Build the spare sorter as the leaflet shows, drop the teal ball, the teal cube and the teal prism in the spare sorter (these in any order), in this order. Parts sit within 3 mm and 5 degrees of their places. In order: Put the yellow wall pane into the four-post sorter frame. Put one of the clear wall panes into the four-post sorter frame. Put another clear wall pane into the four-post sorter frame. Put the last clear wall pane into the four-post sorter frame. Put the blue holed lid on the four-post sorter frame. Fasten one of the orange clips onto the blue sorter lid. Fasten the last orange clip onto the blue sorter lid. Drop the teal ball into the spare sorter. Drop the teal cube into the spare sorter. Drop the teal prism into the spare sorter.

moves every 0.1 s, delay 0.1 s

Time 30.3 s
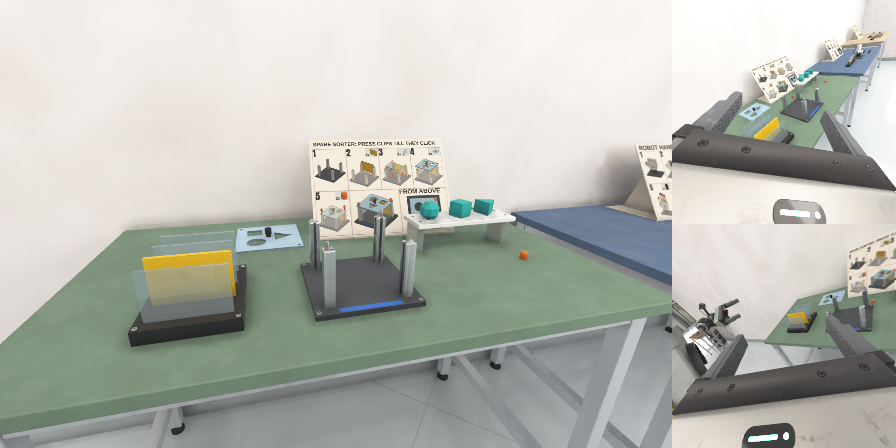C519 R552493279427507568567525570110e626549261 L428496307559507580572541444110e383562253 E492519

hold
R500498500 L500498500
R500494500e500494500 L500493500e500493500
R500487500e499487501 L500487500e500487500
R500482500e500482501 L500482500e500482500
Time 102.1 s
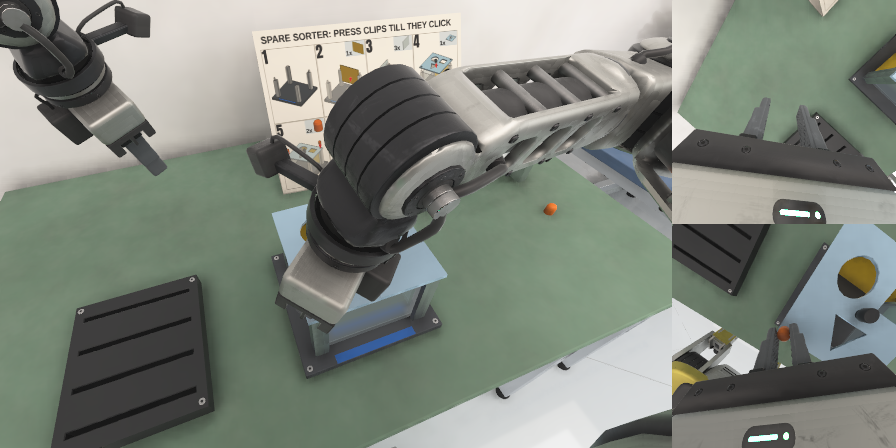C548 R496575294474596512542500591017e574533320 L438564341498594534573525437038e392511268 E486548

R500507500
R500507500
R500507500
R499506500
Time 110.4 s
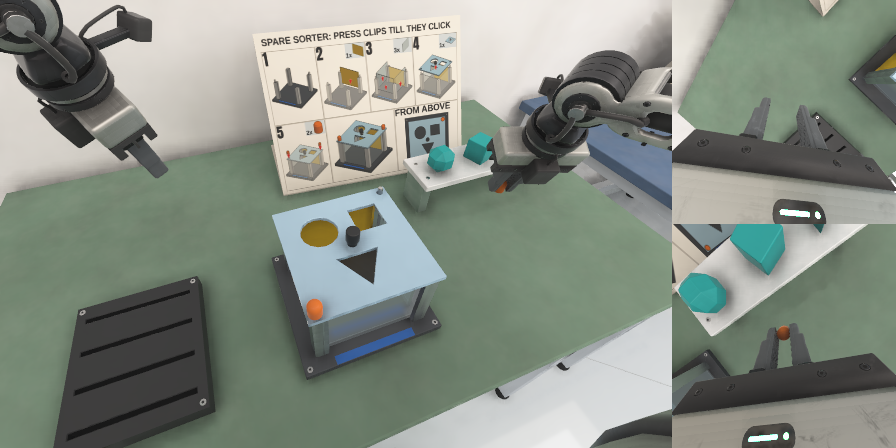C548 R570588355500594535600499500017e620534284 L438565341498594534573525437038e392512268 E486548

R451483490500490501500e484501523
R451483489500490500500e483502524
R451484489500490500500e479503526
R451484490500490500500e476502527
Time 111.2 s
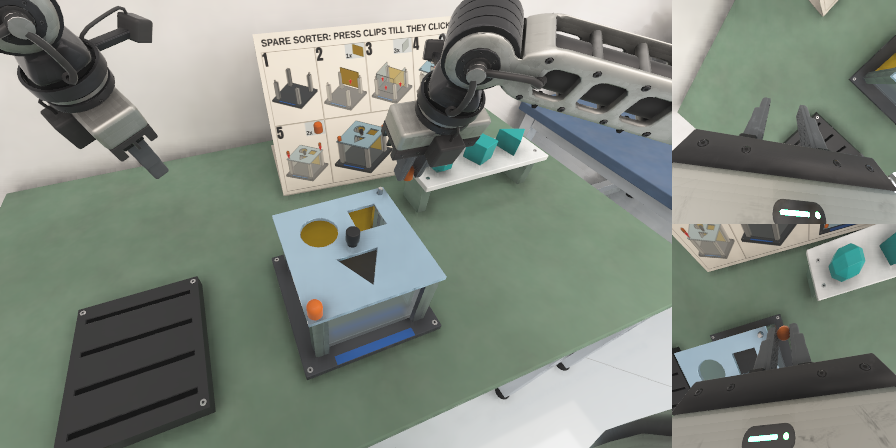C548 R527574346490594533596500529017e602535306 L438565341498594534573525437038e392512268 E486548

R479500495500496501500e487500509
R490507498500498500500
R496507499
hold
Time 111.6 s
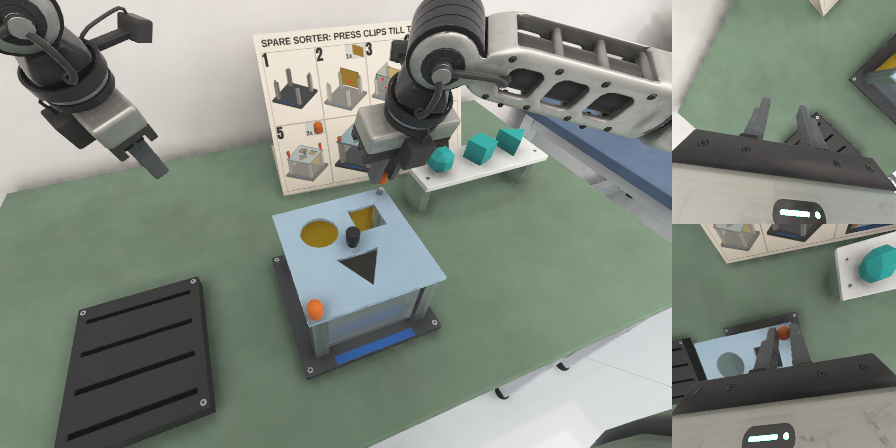C548 R519574344488594532594500535017e595536311 L438565341498594534573525437038e392512268 E486548

hold
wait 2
R501503500
R502506499
R501507499
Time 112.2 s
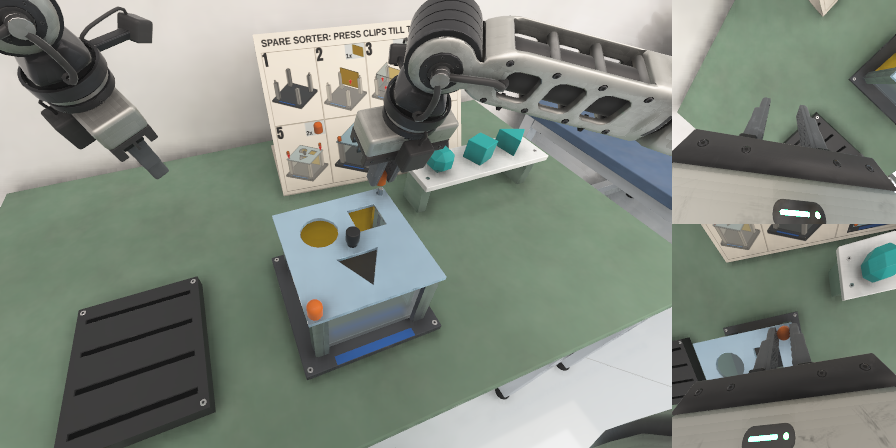C548 R519575344488594532594500534017e595536311 L438565341498594534573525437038e392512268 E486548

R500508500
R500508500
R500507500
R500507500501500500500
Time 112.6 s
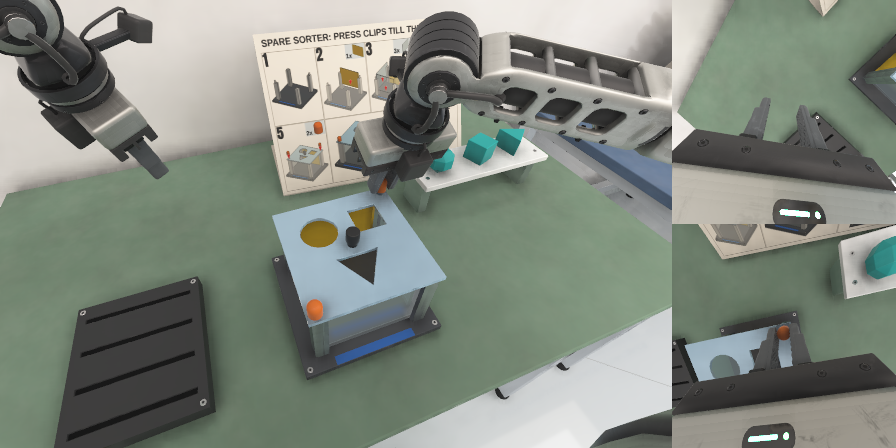C548 R519579344488594532594500534017e595538310 L438565341498594534573525437038e392512268 E486548

R500506500
R500505500
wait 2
R500502501
R500499501
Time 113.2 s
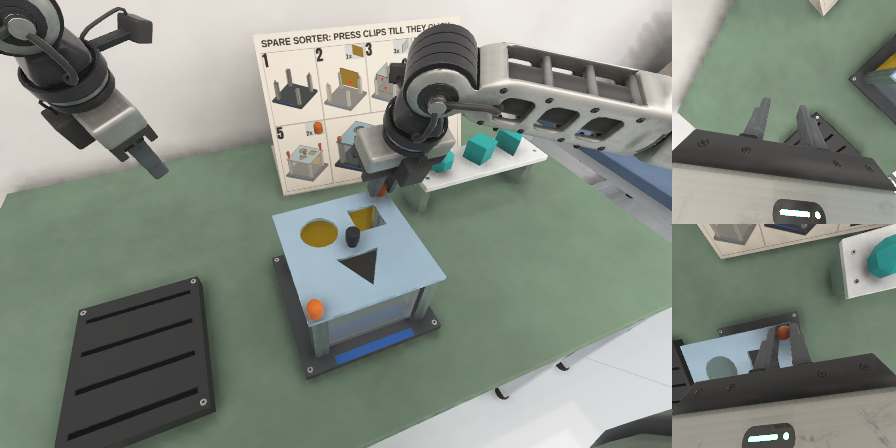C548 R519580344488594533594500534017e595538310 L438565341498594534573525437038e392512268 E486548

hold
hold
R500499500500500500515
hold
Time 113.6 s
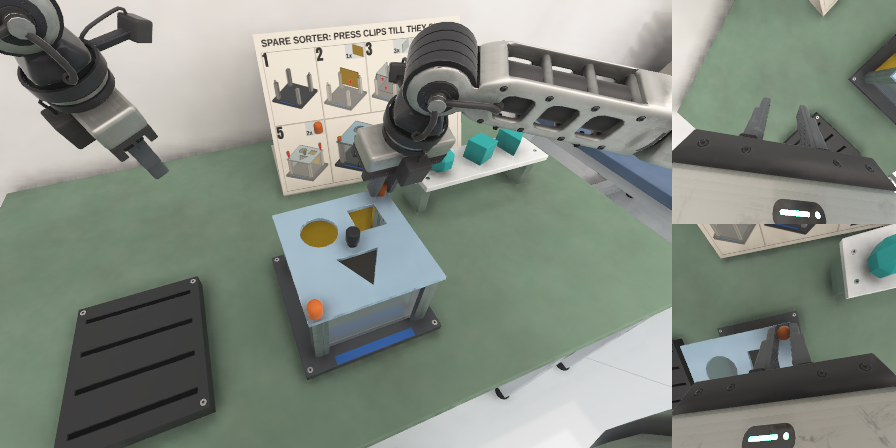C548 R519580344488594533594500535019e595538310 L438565341498594534573525437038e392512268 E486548

hold
hold
R500500500
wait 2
R500491500500500500528
R500483501
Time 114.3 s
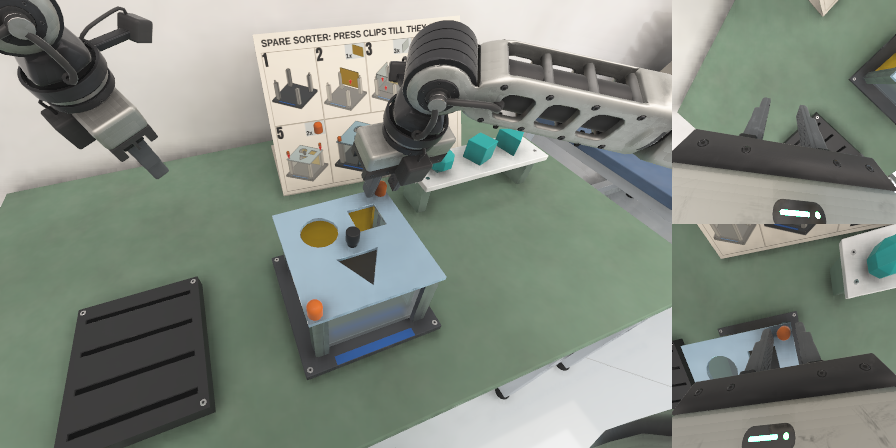C548 R519579344488594533594500535032e595538310 L438565341498594534573525437038e392512268 E486548

R503482504
R509486508499499500500
R518491516499498500500
R525495523499498499500
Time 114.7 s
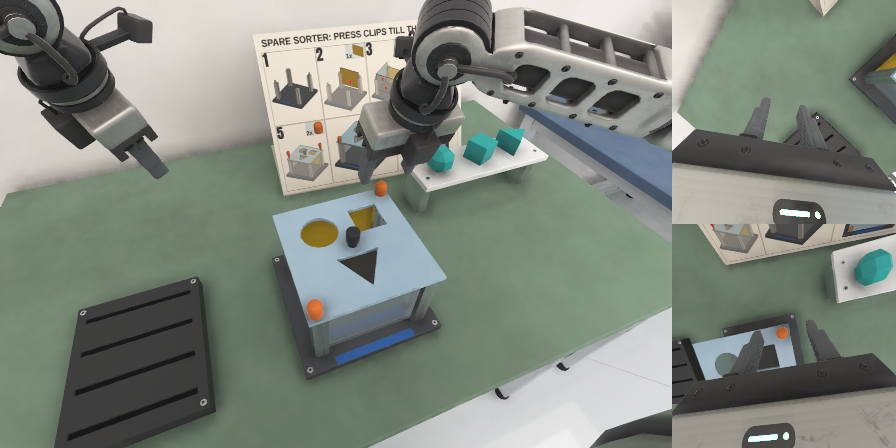C548 R522572347488594532593500536060e597535309 L438565341498594534573525437038e392512268 E486548

R530499528499498499500
R533502531499497499500
R534505532499497499500
R534506532499498499500
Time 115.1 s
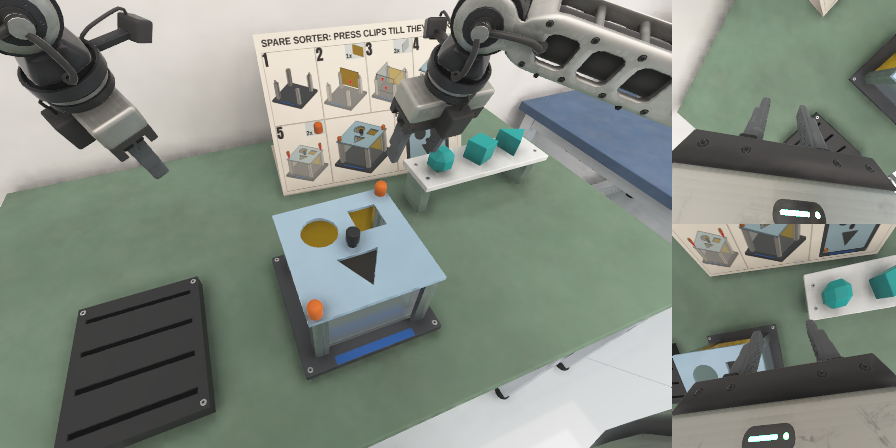C548 R535572360488595529592500539060e602534305 L438565341498594534573525437038e392512268 E486548

R532506529499498500500
R528507526499498500500
R520508519499498499500
R512509511
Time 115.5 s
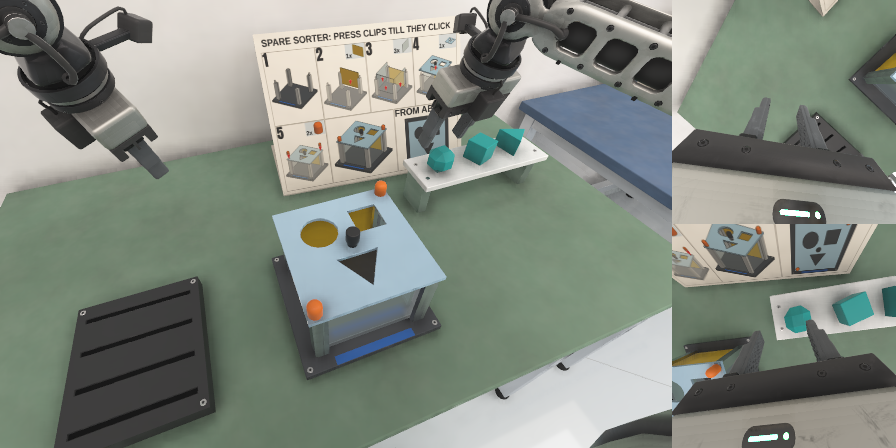C548 R548575371487595527591500542060e604535304 L438565341498594534573525437038e392512268 E486548

R505506505
hold
hold
hold
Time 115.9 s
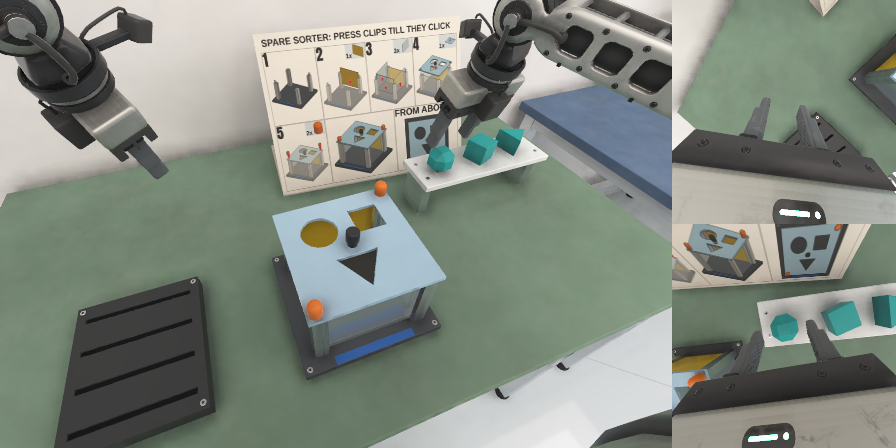C548 R551577374488596526590500543060e603535304 L438565341498594534573525437038e392512268 E486548

hold
R499506499
R498513499
R499519500
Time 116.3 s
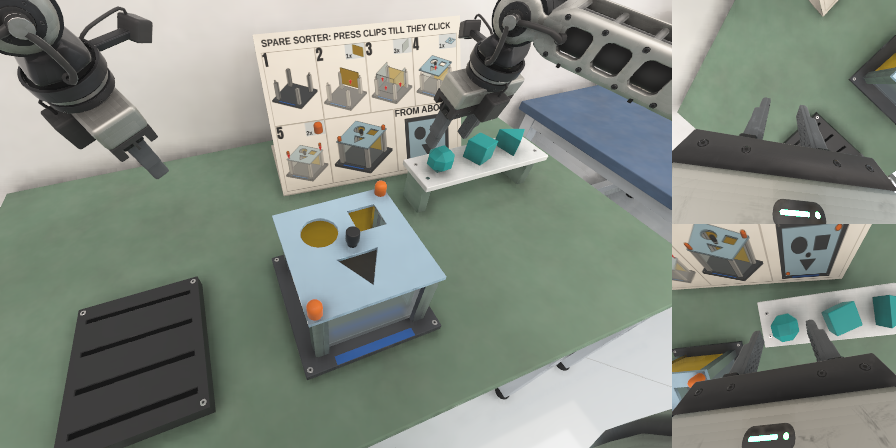C548 R550578374488596527590500543060e603536304 L438565341498594534573525437038e392512268 E486548

R500521500
R500518500
R500513500
R500507500
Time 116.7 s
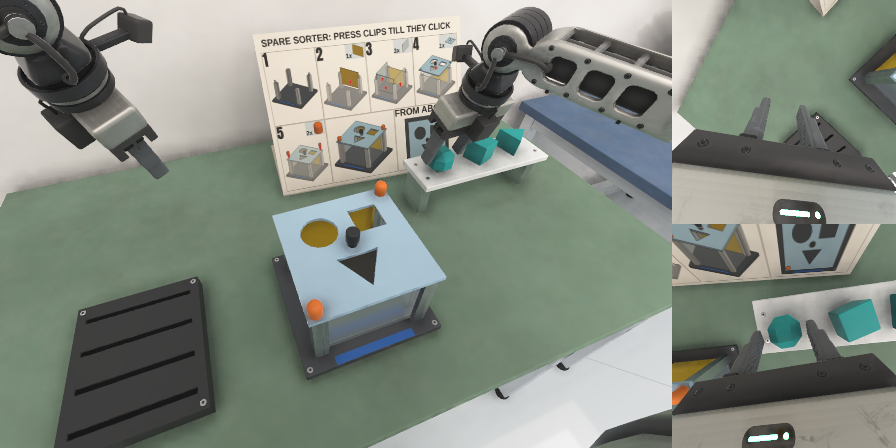C548 R550587374488596526590500543060e603539304 L438565341498594534573525437038e392512268 E486548

hold
hold
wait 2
R500500500500500500469
hold
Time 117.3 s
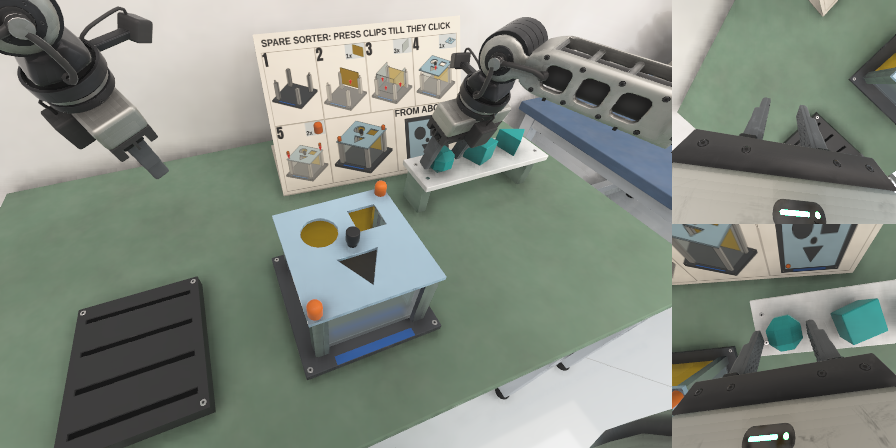C548 R550588374488596527590500543060e603539304 L438565341498594534573525437038e392512268 E486548

hold
hold
R500498500
R500491500
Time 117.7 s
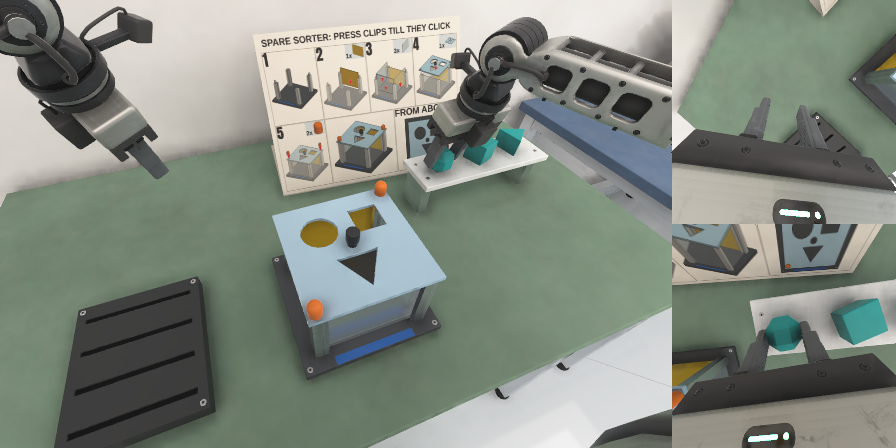C548 R550588374488596527590500543044e603539304 L438565341498594534573525437038e392512268 E486548

R500484500
R500478500
R500477500
R500485500
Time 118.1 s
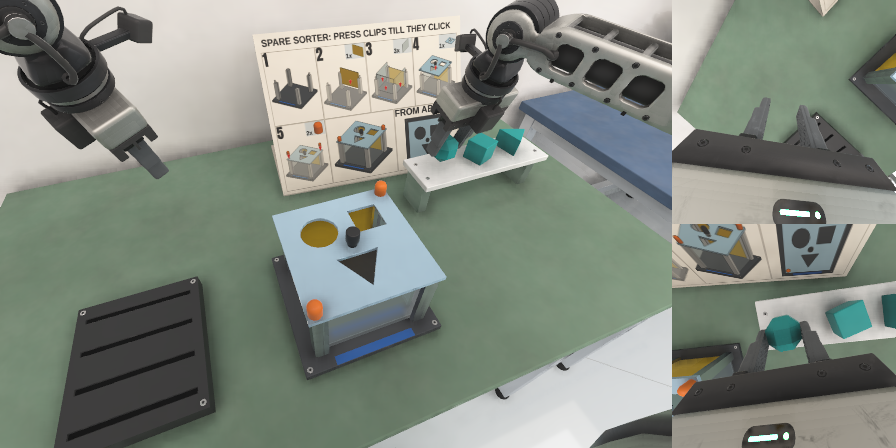C548 R550580374488596527590500543044e603537304 L438565341498594534573525437038e392512268 E486548

hold
hold
hold
hold
R492497493500501500500
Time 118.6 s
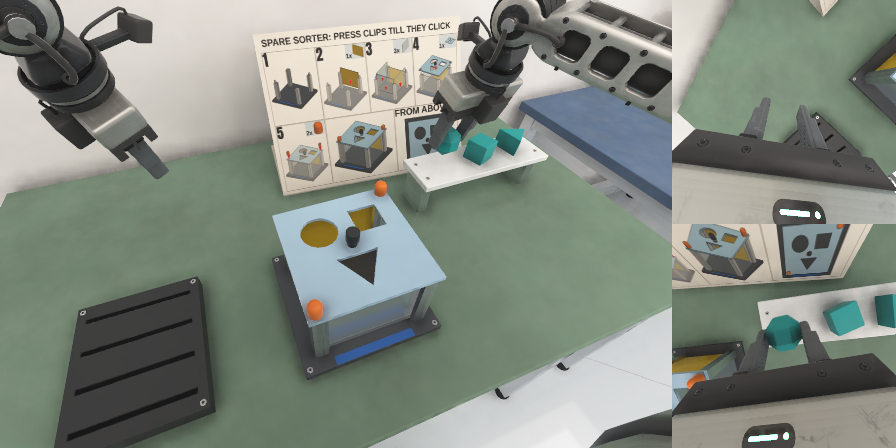C548 R550578374488596527590500543044e603536304 L438565341498594534573525437038e392512268 E486548

R483493485e500495501
R473489477500501500500
R466487471500502501500
R462485467
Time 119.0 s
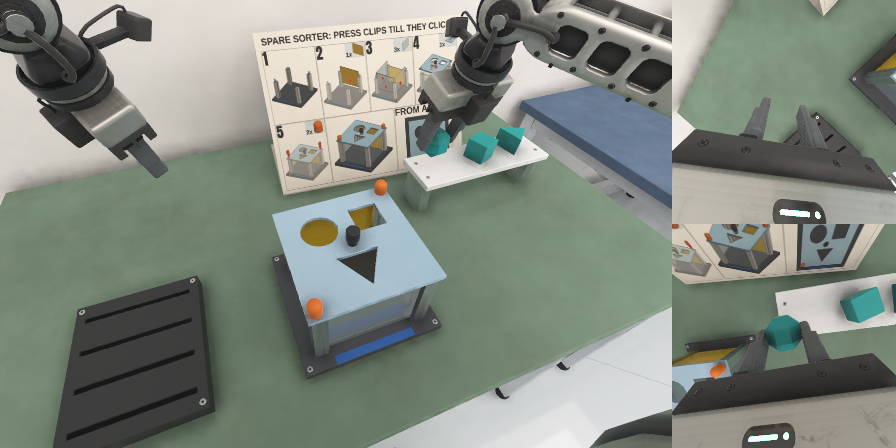C548 R541574366488595527591500541044e603534305 L438565341498594534573525437038e392512268 E486548

R462485466499501500500
R461487466499502500500
R461489466
R461492465500502500500
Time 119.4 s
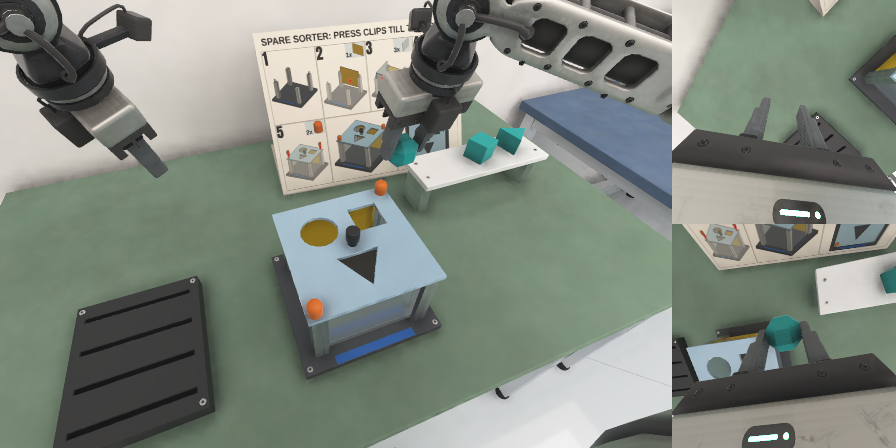C548 R524568351488595527592500539044e597533309 L438565341498594534573525437038e392512268 E486548

R460495465
R460500465499502500500
R461504465
R466507468500501501500e468500511
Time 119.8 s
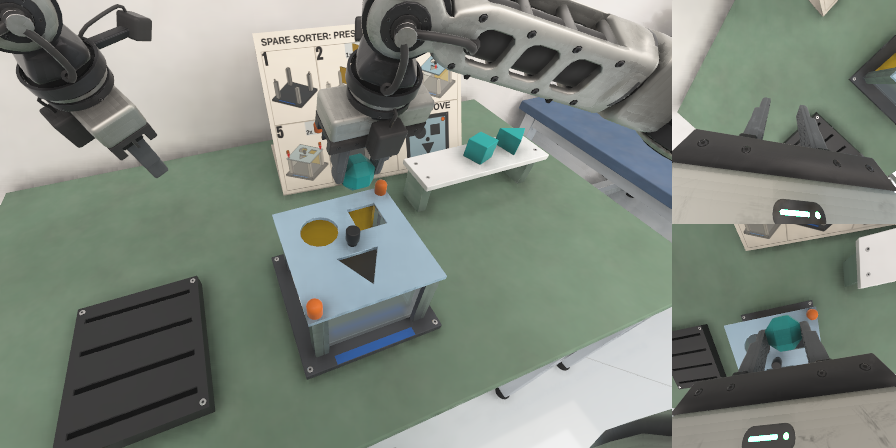C548 R504567333489596528593500536044e580533318 L438565341498594534573525437038e392512268 E486548

R472510472500501501500
R482512481
R491514490
R497509497
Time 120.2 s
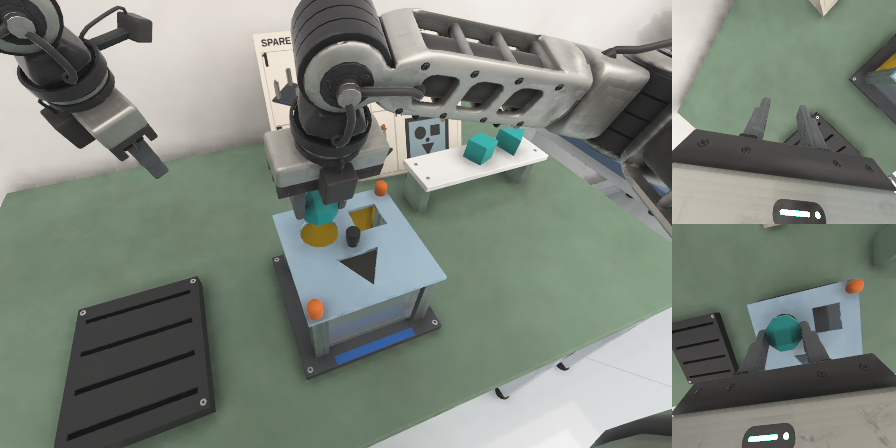C548 R496572324489595528594501535044e572535320 L438565341498594534573525437038e392512268 E486548

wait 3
R500500500
hold
hold
R501503500500501499500
R502507499
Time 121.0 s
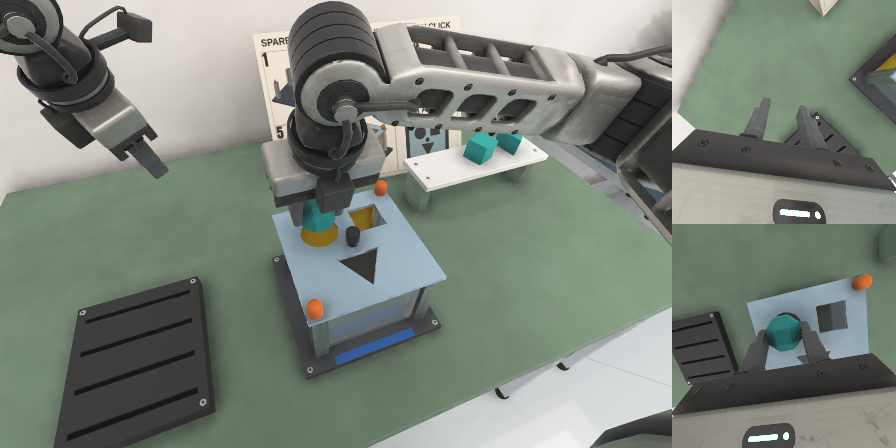C548 R496574324490596528594500534044e572536320 L438565341498594534573525437038e392512268 E486548

R502509499
R501509500
R500510500
R500509500
